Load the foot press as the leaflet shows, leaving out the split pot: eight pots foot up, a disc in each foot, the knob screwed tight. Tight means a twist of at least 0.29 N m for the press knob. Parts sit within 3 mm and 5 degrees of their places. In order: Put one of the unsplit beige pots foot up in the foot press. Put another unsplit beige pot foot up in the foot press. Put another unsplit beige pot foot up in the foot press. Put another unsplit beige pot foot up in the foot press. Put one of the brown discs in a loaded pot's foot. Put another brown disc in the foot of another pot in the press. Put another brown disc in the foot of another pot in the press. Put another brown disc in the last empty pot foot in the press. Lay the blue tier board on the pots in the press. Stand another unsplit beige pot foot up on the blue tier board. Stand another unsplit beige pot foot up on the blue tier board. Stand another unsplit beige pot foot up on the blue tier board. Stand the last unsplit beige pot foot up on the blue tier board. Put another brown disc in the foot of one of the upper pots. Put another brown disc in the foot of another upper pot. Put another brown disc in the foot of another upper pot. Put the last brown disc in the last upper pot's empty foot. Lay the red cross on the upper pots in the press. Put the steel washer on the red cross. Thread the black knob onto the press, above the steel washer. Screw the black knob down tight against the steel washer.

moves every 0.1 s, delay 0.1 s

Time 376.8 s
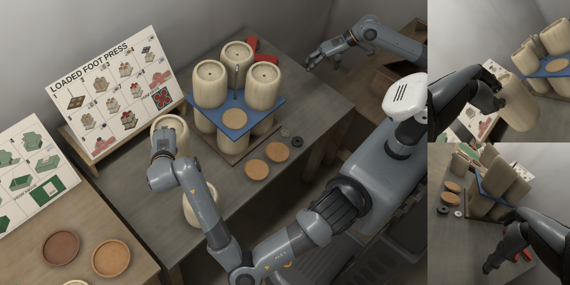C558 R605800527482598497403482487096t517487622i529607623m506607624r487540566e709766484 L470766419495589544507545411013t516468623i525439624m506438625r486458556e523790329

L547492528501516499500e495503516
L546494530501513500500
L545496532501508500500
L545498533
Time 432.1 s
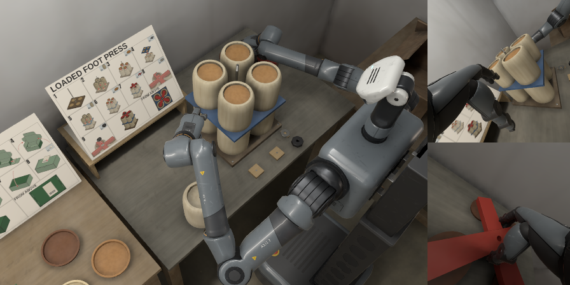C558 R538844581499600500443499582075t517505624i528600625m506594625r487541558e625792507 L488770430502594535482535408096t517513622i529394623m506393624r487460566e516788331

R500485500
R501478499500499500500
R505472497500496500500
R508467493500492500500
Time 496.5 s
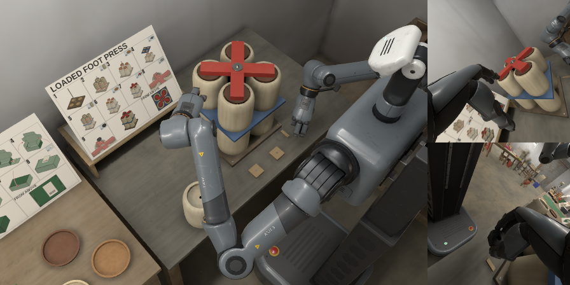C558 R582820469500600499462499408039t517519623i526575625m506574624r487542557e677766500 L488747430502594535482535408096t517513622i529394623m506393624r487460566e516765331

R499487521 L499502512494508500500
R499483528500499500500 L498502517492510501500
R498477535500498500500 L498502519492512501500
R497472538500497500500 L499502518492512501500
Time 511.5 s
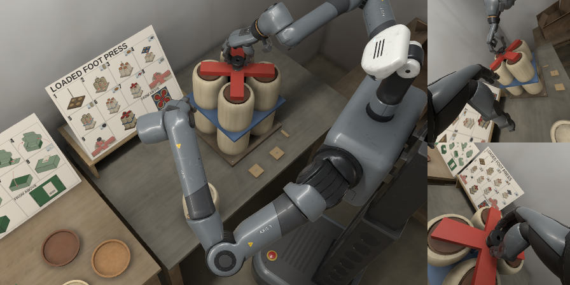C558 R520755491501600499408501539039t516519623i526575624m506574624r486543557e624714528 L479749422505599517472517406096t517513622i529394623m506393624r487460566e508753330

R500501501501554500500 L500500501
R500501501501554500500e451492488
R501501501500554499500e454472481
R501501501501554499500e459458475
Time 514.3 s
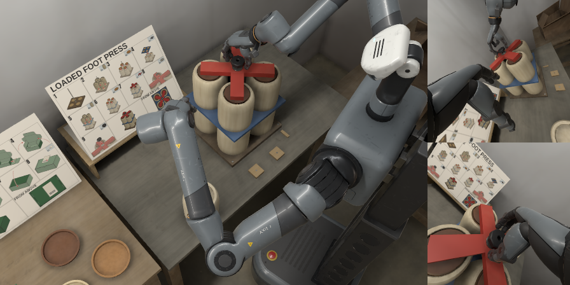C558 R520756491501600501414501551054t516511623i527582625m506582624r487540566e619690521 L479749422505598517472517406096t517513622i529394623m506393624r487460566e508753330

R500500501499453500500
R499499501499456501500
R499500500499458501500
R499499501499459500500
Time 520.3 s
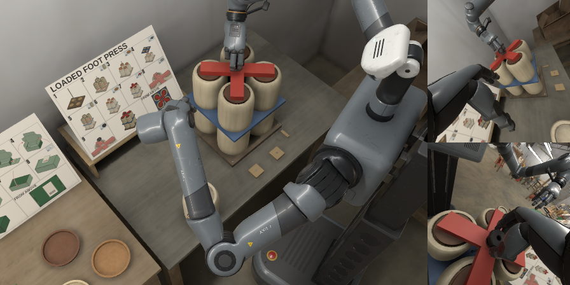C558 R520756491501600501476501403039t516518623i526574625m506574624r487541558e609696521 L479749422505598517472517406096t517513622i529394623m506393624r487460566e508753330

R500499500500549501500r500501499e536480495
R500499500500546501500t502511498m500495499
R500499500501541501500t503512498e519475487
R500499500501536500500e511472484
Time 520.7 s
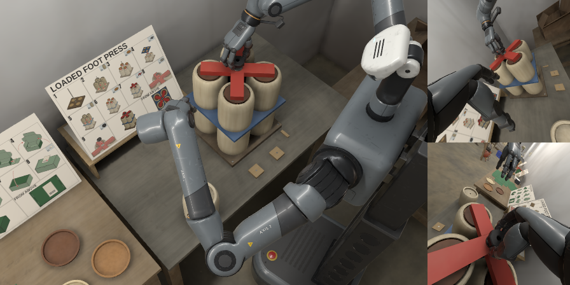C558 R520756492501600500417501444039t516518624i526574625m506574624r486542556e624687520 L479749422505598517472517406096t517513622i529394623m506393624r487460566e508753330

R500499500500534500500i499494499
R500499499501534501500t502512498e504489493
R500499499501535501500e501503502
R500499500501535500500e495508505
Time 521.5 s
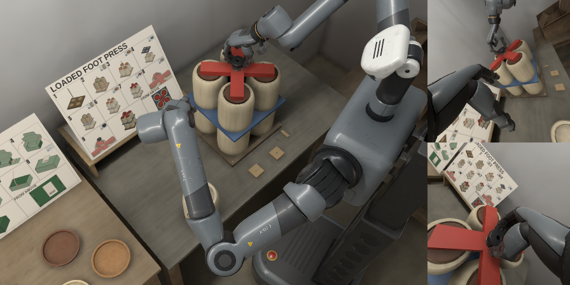C558 R520756492501600499415501553039t517518623i526574625m506574624r486542556e622679515 L479749422505599516472517406096t517513622i529394623m506393624r487460566e508753330

R500499500501554499500e452483473
R500499500502554499500
R500499500502554499500
R500499500501553499500e459496471
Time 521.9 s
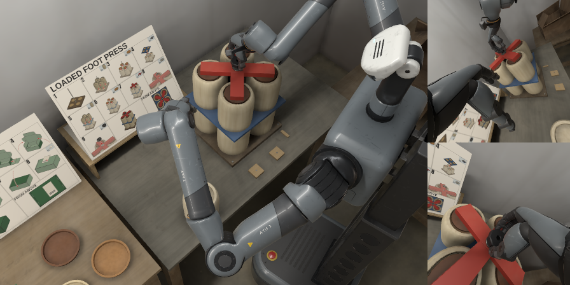C558 R520756492500600500479501598039t517518623i526574624m506574624r486542556e603672504 L479749422505599517472517406096t517513622i529394623m506393624r487460566e508753330

R500499500500544499500
R500499500500533499500t502511499i500495500
R500499500500519500500t501504500i500498500m500498500e488502491
Rt500499500i500500499m500501500
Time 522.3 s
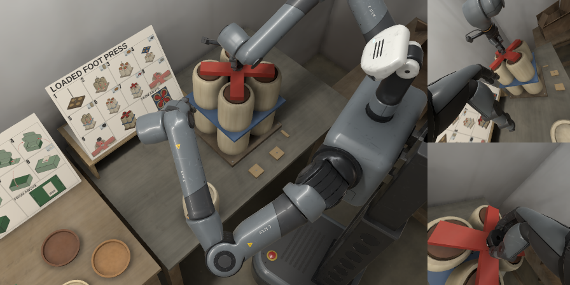C558 R520756492500600500543500590039t517518623i526574625m506574625r486542556e589673495 L479749422505599517472517406096t517513622i529394623m506393624r487460566e508753330

Rt500499500i500501500
R500499500500500499500t500498500i500502500m500502500
Rt500498500i500502500m500502500
Rt501496500i500504500m500505500r500500501
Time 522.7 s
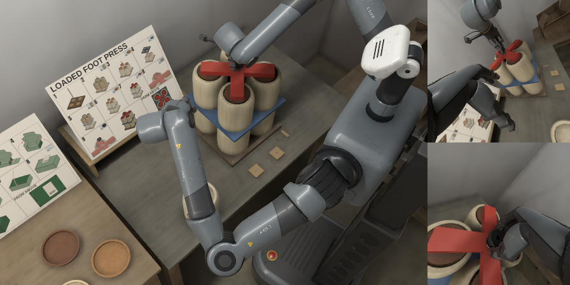C558 R520756492501600500548500588043t516516624i526576625m506575625r486542556e588672494 L479749422505598517472517406096t517513622i529394623m506393624r487460566e508753330

Rt501496500i500505500m500506500r500499505
hold
Rr500499505
Ri500501500r500499505
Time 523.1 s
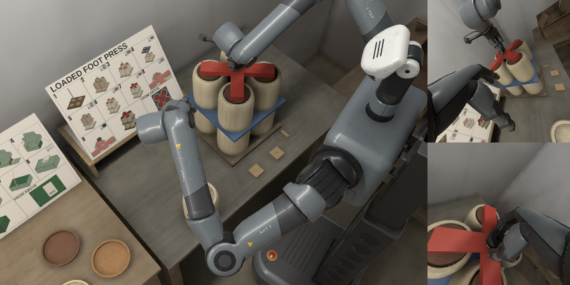C558 R520756492501600500548499588052t517512624i527581625m506581625r487541560e588672494 L479749422505598517472517406096t517513622i529394623m506393624r487460566e508753330

R500500500500494500500i500501500r500499505
R500500501500485500500
R501500501500470501500
R501500501500456501500e531494517
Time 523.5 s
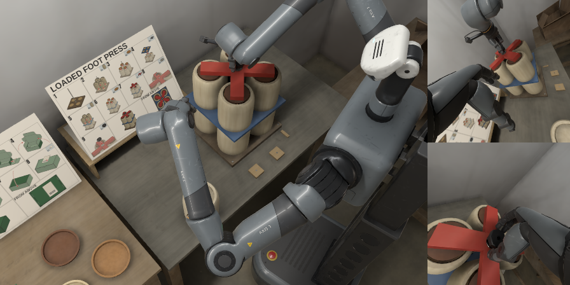C558 R520756492501600500539499592054t517512624i527582625m506582625r487540566e590672495 L479749422505598517472517406096t517513622i529394623m506393624r487460566e508753330

R501500500499449500500
R500499499499447500500
R500500500500447501500e546508527
R500500500500447501500
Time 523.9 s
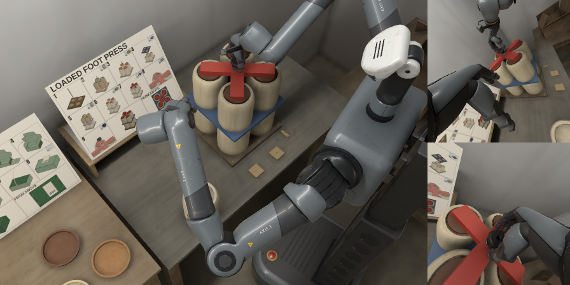C558 R520756492501600500469500595054t517511624i527582625m506582625r487540566e604672504 L479749422505598517472517406096t517513622i529394623m506393624r487460566e508753330

R500500499499447500500e545517523
R500500500499447500500
R500499500499451501500e532515513
R500499501499456501500
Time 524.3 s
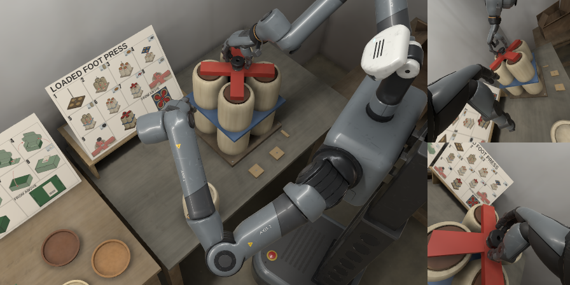C558 R520756491502600501411501545054t517511624i527582625m506582625r487540566e622678514 L479749422505598517472517406096t517513622i529394623m506393624r487460566e508754330

R499499501499459501500
R499500500499462500500
R499500500500464500500e499517510
R500500500500463500500e495528515
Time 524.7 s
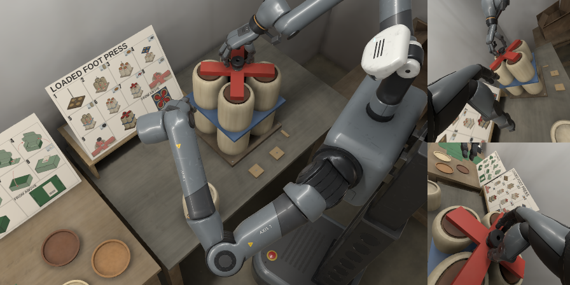C558 R520756492501600501401501485054t517511624i527582625m506582625r487540566e628682517 L479749422505598517472517406096t517513622i529394623m506393624r487460566e508753330

R500500501500460500500e489535517
R500499501499457500500
R500500500499453499500
R500500499499449499500
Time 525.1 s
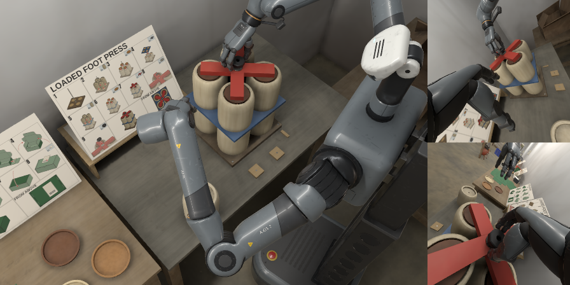C558 R520756492501600501426501433054t517511624i527582625m506582625r487540566e623694523 L479749422505599517472517406096t517513622i529394623m506393624r487460566e508753330

R500500498499447500500
R500500499500446500500
R501500500500446499500e451512488
R501500500500447499500
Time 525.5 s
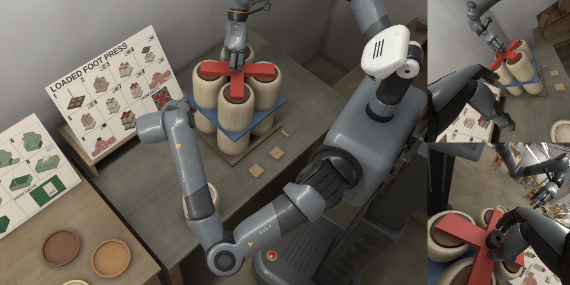C558 R520756491499600500494500400054t517511624i527582625m506582625r487540566e606703523 L479749422505599517472517406096t517513622i529394623m506393624r487460566e508753330

R500500500501447499500e456504480
R501501500502447499500e460499478
R501500500502456499500
R501500500501469499500
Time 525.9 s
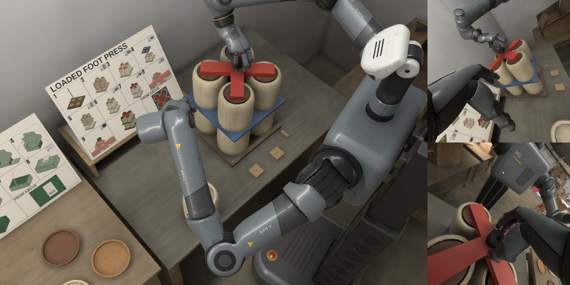C558 R520756491499600499567500425054t517511624i527582625m506582625r487540566e588705515 L479749422505599516472517406096t517513622i529394623m506393624r487460566e508753330

R501500501501482499500
R501500501501491499500e495496495
R500499501501496500500
hold
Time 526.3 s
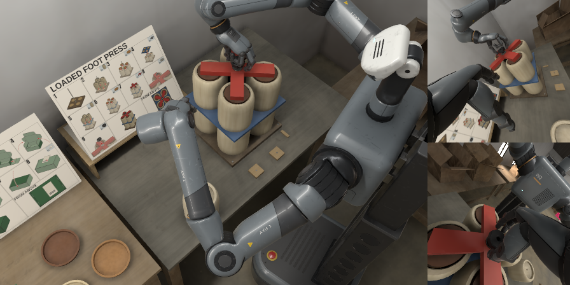C558 R520756491501600499587499450054t517511624i527582625m506582625r487540566e583705512 L479749422505599517472517406096t517513622i529394623m506393624r487460566e508753330

hold
hold
hold
hold
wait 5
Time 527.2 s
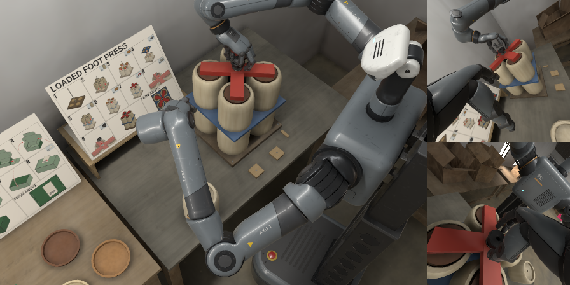C558 R520756491500600500587500451054t517511624i527582625m506582625r487540566e583705511 L479749422505598517472517406096t517513622i529394623m506393624r487460566e508753330

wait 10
Rt500504500i500496500m500496500
Rt500505500i500495500m500495500
Ri500495500m500495500
Rt500504500i500495500m500495500
Rt500504500i500496500m500496500
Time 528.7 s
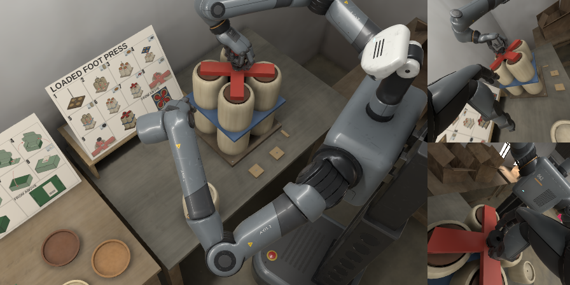C558 R520756491500600500587500451045t517516624i526577625m506577625r487540566e583705511 L479749422505598517472517406096t517513622i529394623m506393624r487460566e508753330

Rt500499500i500499500m500499500
Rt500506499i500498500m500497499
Rt501514498i500494499m500494498r500500497
Rt501521496i499491498m500491497
Rt501519496r500500497
R501500500500502500500t501519496i499490498m500490497r500500497
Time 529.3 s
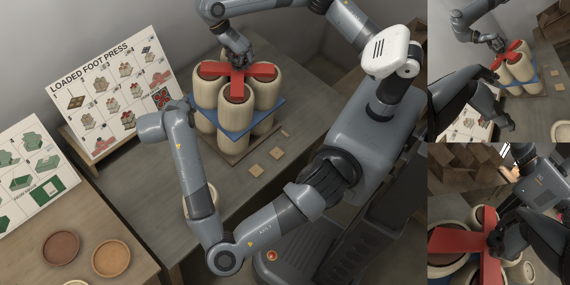C558 R520756491500600500587500451039t517518624i526574624m506574624r487540564e583705511 L479749422505598517472517406096t517513622i529394623m506393624r487460566e508753330

R501500500500509500500t501518497m500491498r500500497
R501500499501520500500t502517497i499491499r500500497
R501501499501536500500t502515497i499492499m500492498r500500497e519497512
R500501500500548500500t502514498i499493499m500494499
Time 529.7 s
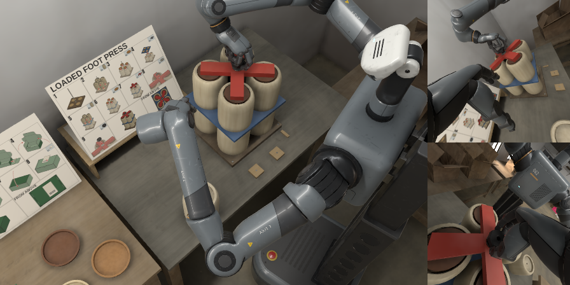C558 R520756491500600501579500439038t516518624i526573624m506573624r487540561e585705513 L479749422505598517472517406096t517513622i529394623m506393624r487460566e508753330

R500501500499553500500t502512498i500495499m500495499r500501498e538492518
R500501500499554501500t502510498m500496499
R500501500500554501500t502509499i500496500r500501499
R500501500500554500500t502510499r500501499e548486510
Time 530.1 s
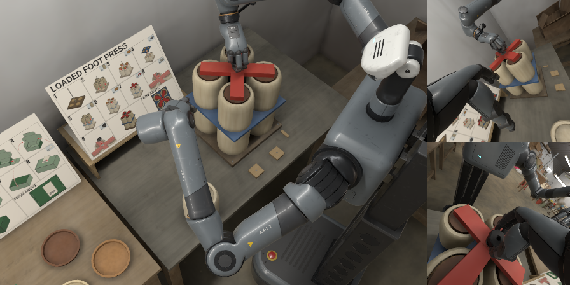C558 R520756491501600501516501401039t516518623i526573624m506573624r487541558e599702520 L479749422505598517472517406096t517513622i529394623m506393624r487460566e508753330

R500501501500554500500t502512498i500495499r500501499
R500501501500553501500t503511498r500501499e544481500
R500501501500549501500
R500501500500545501500e528477492
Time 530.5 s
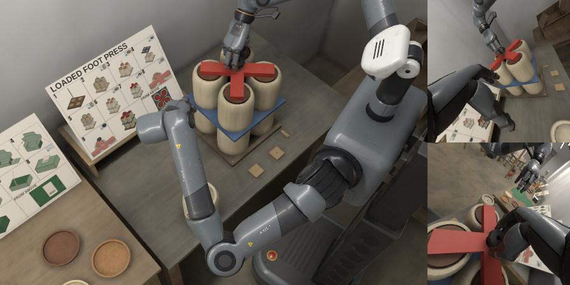C558 R520756491501600501440502420039t517518623i526574624m506573624r486542557e618695523 L479749422505598517472517406096t517513622i529394623m506393624r487460566e508753330

R500501500501542501500t502513498i499493499m500494499
R501500500501539501500t502515498
R501500500500537501500
R500501500500538501500t502514498e501489494
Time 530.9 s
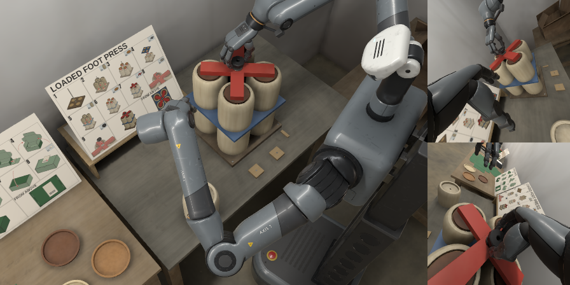C558 R520756492501600501404501471039t517518623i526574624m506573624r486543556e628687519 L479749422505598517472517406096t517513622i529394623m506393624r487460566e508753330

R500501499501540500500t502513498e493487493
R500501499501543500500t502511498i499494499m500495499
R500501500501548500500t502510499e475486491
R500501500501552500500
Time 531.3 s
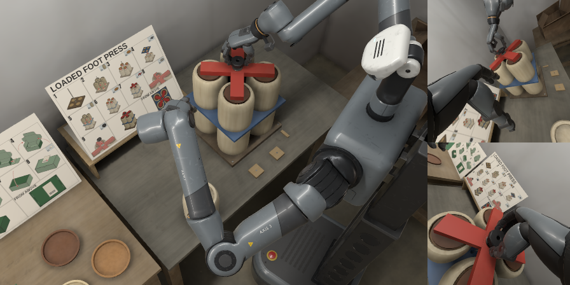C558 R520756492501600500404501529039t516519623i526574624m506573625r486543556e626682517 L479749422505599516472517406096t517513622i529394623m506393624r487460566e508753330

R500501500501554500500i500495499m500496499e456481480
R500501500501554499500
R500501500501554499500
R500501500501554499500e453492472
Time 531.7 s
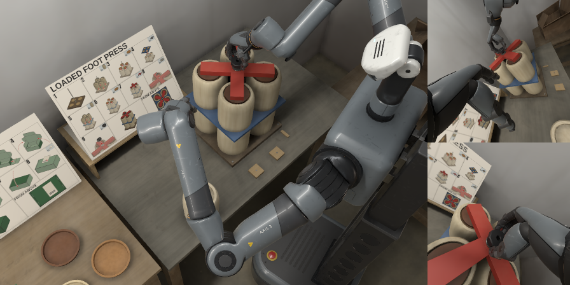C558 R520756492500600499453501588039t517518624i526574624m506573625r486543556e609675509 L479749422505599517472517406096t517513622i529394623m506393624r487460566e508753330

R501501500501554499500
R500501500501551499500
R500501500501540499500
R500500500501527499500t502507499i500496499m500497499
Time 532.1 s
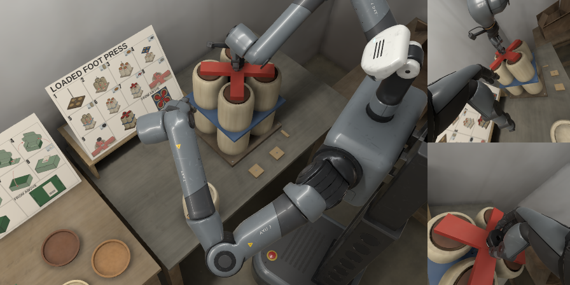C558 R520756492500600500529500596039t516518624i526574624m506573624r486543556e592674499 L479749421505598517472517406096t517513622i529394623m506393624r487460566e508753330

R501500500501514499500t501502500i500499500m500499500
Rt500499500i500501500m500501500
Rt500499500i500502500
Rt500498500i500502500m500502500
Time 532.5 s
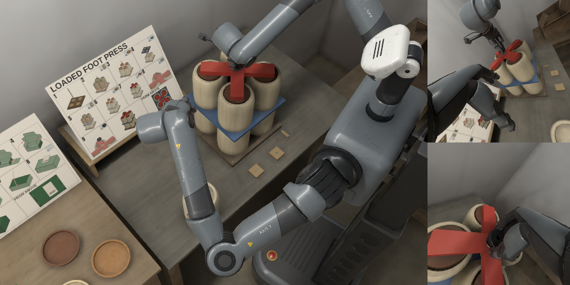C558 R520756492500600501552499585041t516517624i526575624m506574625r486543556e587676497 L479749422505599517472517406096t517513622i529394623m506393624r487460566e508753330

Rt500497500i500503500m500503500
Rt500494500i501506500m500507500r500499502
Rt500496500r500498506
R500500500r500497507
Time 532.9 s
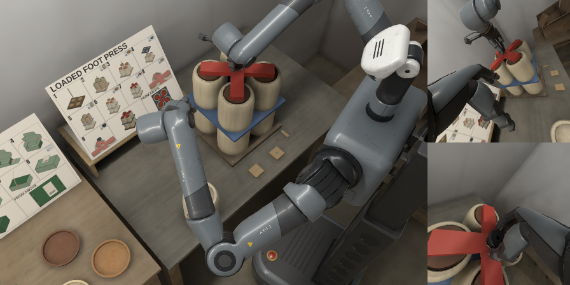C558 R520756492501600501552499585051t516512624i527580624m506580625r487542558e587676497 L479749422505598517472517406096t517513622i529394623m506393624r487460566e508753330

Rr500499506
R500500500500498500500r500500504
R500500500500491500500r500500503e505496501
R500500501499479500500r500500502
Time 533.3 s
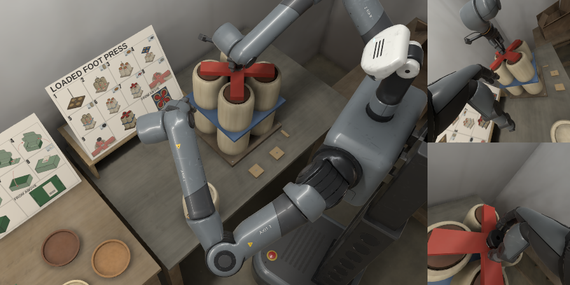C558 R520756492501600501550499587054t516511624i527582624m506582625r487540565e587676497 L479749422505598517472517406096t517513622i529394623m506393624r487460566e508753330

R500500501499463500500
R500499500500451500500e534495518
R501499500500447501500
R501499500500446501500
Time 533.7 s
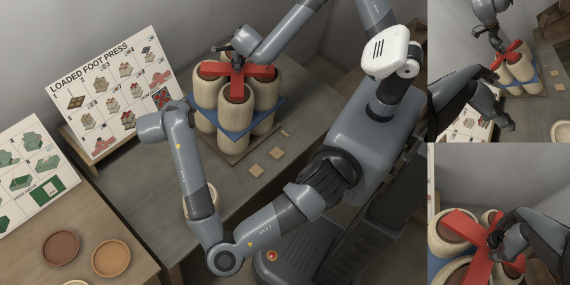C558 R520756492501600501493499600054t516511624i527582624m506582625r487540566e596674502 L479749422505598517472517406096t517513622i529394623m506393624r487460566e508753330

R500500500499445500500e547510526
R499501500499445500500
R499500499499445501500
R500500500499447501500e540517515
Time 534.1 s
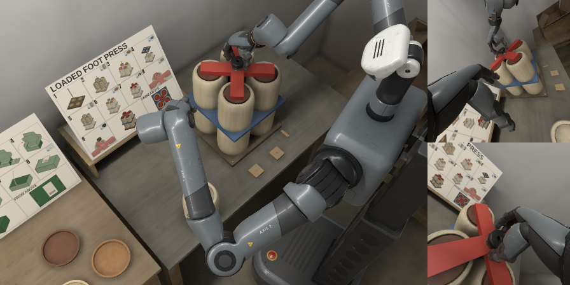C558 R520756492502600500423501564054t516511624i527582624m506582625r487540567e615678513 L479749422505598517472517406096t517513622i529394623m506393624r487460566e508753330

R500499500500452501500
R500499500500456501500
R500499500499459500500
R499499501499462500500
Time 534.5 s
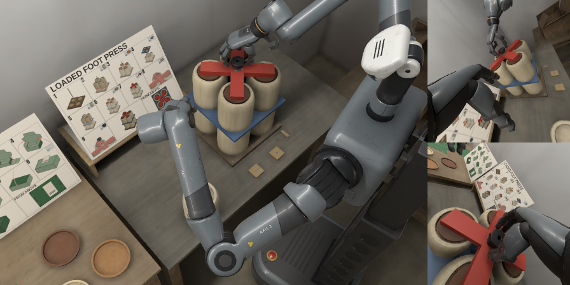C558 R520756491501600501400501499054t516511624i527582624m506582625r487540567e628683518 L479749422505598517472517406096t517513622i529394623m506393624r487460566e508753330

R499500501499464500500e496519510
R500500501500462499500e490531515
R500500501500458499500e483536516
R500500500499454500500
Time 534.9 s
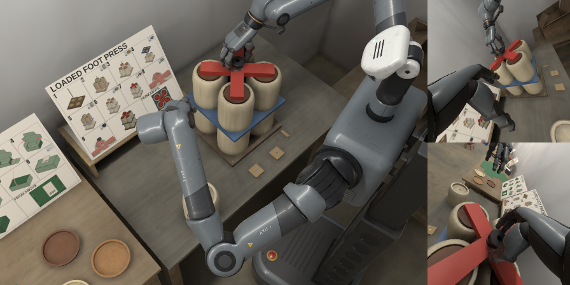C558 R520756491501600502416502445054t516511624i527582624m506582625r487540567e626691521 L479749422505598517472517406096t517513622i529394623m506393624r487460566e508753330

R500500500499449500500
R500499499499446499500
R500500498499445499500e451516494
R500500499500445499500
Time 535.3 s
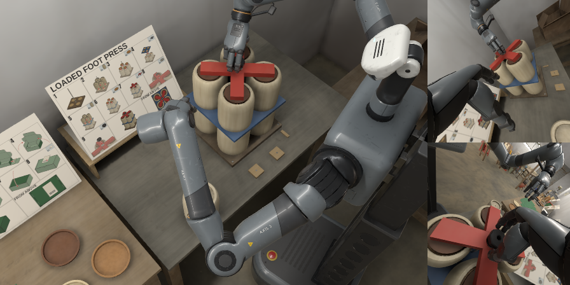C558 R520756491500600500477500403054t516511624i527582624m506582625r487540567e613702524 L479749422505599517472517406096t517513622i529394623m506393624r487460566e508753330

R500499500501445499500e449509484
R501500500501445499500e452503480
R501500500501445499500
R501500500501449499500e466501480
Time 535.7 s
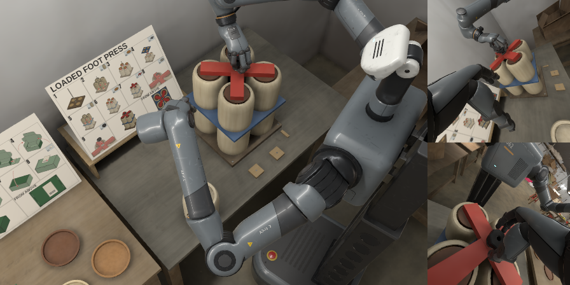C558 R520756491499600500555500417054t516511624i527582624m506582625r487540567e593706518 L479749422505599516472517406096t517513622i529394623m506393624r487460566e508753330

R500500500501461498500e477496483
R500500501502474499500e486489487
R501500501502485500500
R501499500501493500500e497492495
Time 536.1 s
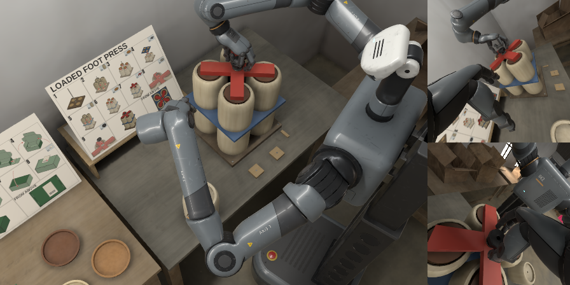C558 R520756491500600500589500455054t516511624i527582624m506582625r487540567e583705511 L479749422505598517472517406096t517513622i529394623m506393624r487460566e508753330

hold
hold
hold
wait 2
R501500500500499500500
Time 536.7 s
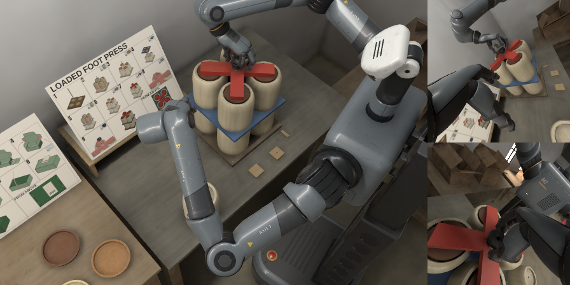C558 R520756491500600500591500458054t516511624i527582624m506582625r487540567e582703510 L479749422505598517472517406096t517513622i529394623m506393624r487460566e508753330

hold
hold
hold
hold
hold
R500500500
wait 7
Rt501503500i500497500m500497500
Rt501505500i499495500m500495500
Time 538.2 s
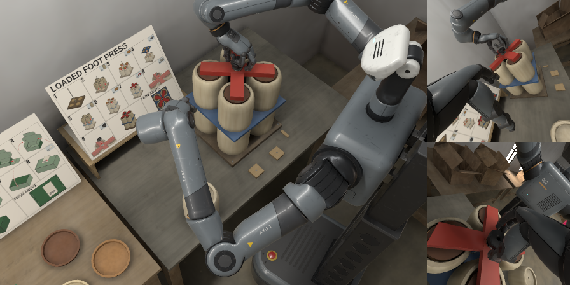C558 R520756491500600500591500459054t516511624i527582624m506582625r487540567e582703510 L479749422505598517472517406096t517513622i529394623m506393624r487460566e508753330

Ri499495500m500495500
Rt500504500i500495500m500495500
Rt500504500i500496500m500496500
Rt500499500i500500501m500499500
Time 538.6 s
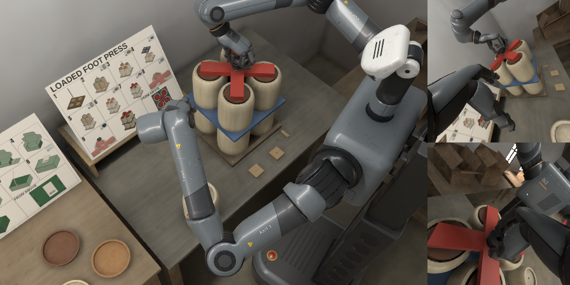C558 R520756491500600500591500459043t517516624i526576624m506576625r487540567e582703510 L479749422505598517472517406096t517513622i529394623m506393624r487460566e508753330

Rt500505499i500499500m500498499
Rt501513498i500494499m500495498r500500497
Rt501521496i499490498m500491497
Rr500500497
R501500500500502500500t501521496i499489498m500490498r500500497
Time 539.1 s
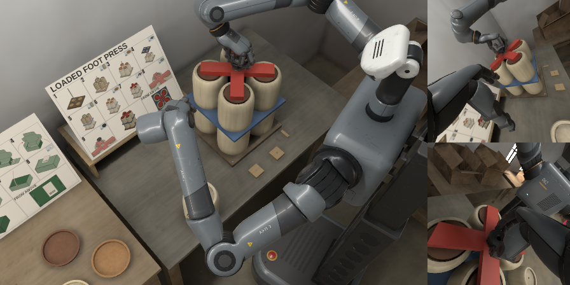C558 R520756491500600500591500459039t517518623i526574624m506574624r487540564e582703510 L479749422505598517472517406096t517513622i529394623m506393624r487460566e508753330

R501500500500508500500r500500497
R500500500500517500500t502519496i499490498r500500497
R500500500500533500500t503518497i499492499m500491498r500500497e514496509
R500500500500547500500t503511499i500495500m500495499
